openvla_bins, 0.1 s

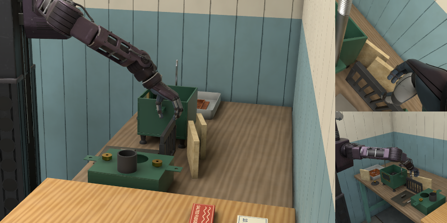R 2 13 1685, -3 95 30, 100 4 -4, 30, tips 13 18 105, 18 61 105, 4 60 105, -11 61 102, -23 62 92. Base. Camera 683, 3 -95 -30

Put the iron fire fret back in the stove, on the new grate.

128 133 130 128 128 128 94 128 128 128 128 128 128 128 128 128 128 128 128 128 128 128 128 128 128
